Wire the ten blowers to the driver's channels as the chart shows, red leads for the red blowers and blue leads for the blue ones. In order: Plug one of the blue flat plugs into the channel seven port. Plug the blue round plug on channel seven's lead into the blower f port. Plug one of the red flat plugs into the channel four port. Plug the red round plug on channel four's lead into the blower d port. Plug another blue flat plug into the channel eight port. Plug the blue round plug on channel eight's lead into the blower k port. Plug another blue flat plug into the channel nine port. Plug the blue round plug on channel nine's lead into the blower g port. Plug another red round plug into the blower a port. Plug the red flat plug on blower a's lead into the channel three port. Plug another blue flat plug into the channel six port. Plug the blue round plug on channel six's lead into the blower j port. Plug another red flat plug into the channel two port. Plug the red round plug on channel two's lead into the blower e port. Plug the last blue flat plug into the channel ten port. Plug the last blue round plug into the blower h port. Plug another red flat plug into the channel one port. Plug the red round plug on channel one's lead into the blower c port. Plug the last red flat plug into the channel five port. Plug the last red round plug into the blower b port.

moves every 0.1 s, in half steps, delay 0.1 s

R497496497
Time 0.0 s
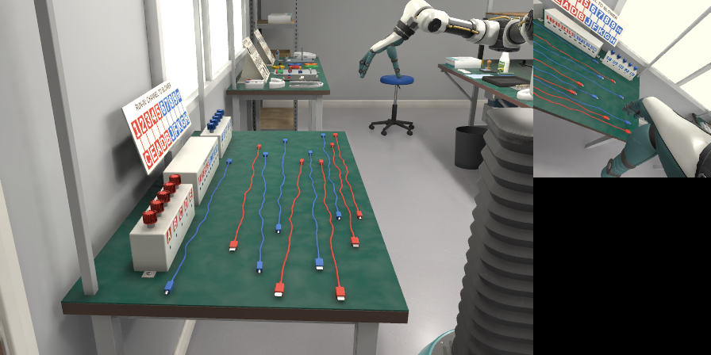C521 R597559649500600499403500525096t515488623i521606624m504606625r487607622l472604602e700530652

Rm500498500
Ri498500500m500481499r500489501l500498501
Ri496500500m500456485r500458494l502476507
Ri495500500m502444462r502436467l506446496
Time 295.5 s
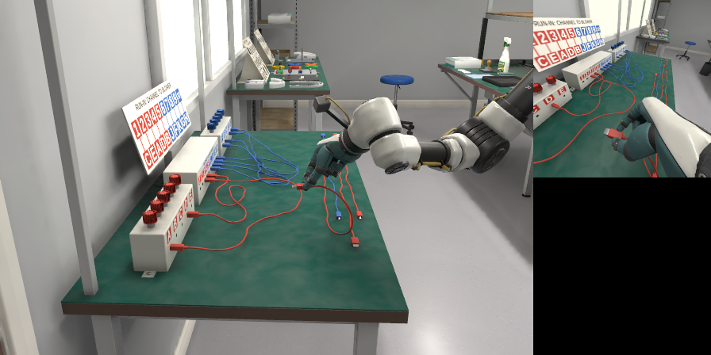C521 R523591486448586502501499600004t516532624i516559626m507545562r490543556l478542551e616574494

R499492507502508501500
hold
R504496498500500500500
hold
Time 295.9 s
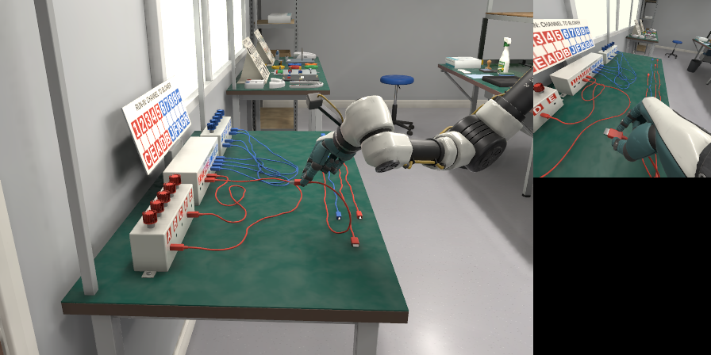C521 R522591489449586506509498600004t516532624i516559626m507545562r490543556l478542551e614573493

hold
hold
hold
hold
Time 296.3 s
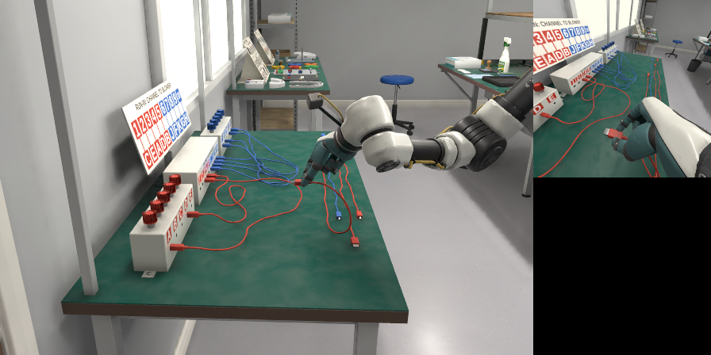C521 R523591489449586506509498600004t516532624i516559626m507545562r490543556l478542551e614573493

hold
hold
hold
hold
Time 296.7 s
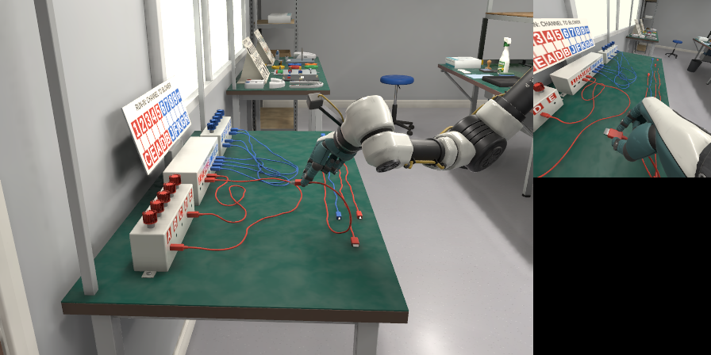C521 R522591488449586506509498600004t516532624i516559626m507545562r490543556l478542551e614573493

hold
hold
hold
B500496500
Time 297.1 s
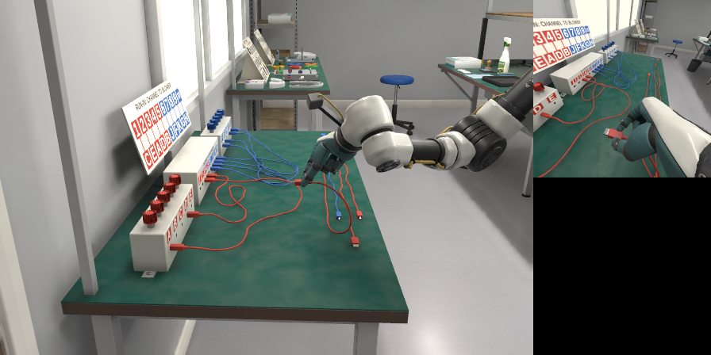C521 R522591488449586506509498600004t516532624i516559626m507545562r490543556l478542551e614573493

B500489500
R500496503 B499482500
R498498506 B499476500
B499469500
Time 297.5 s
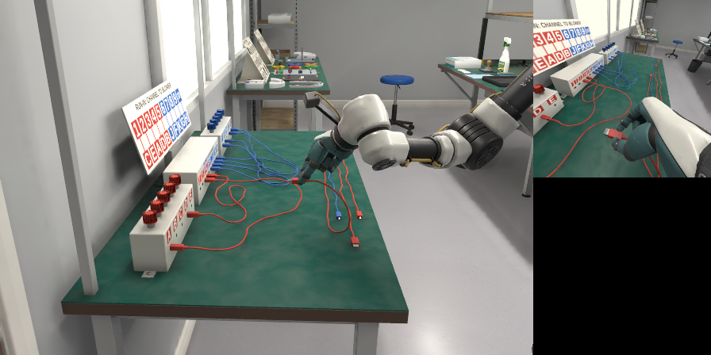C521 R520590491449586506509498600004t516532624i516559626m507545562r490543556l478542551e612573497

B498463500
B498459500
R503496500 B498456500
B498453500
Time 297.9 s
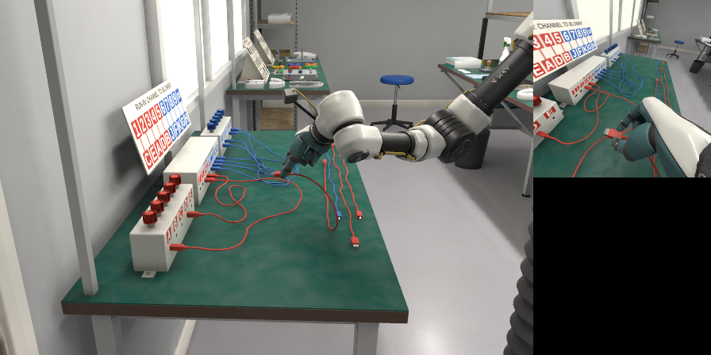C521 R510591504449586506509498600004t516532624i516559626m507545562r490543556l478542551e602573509

B498451500
B498450500
B498450500
B498451500
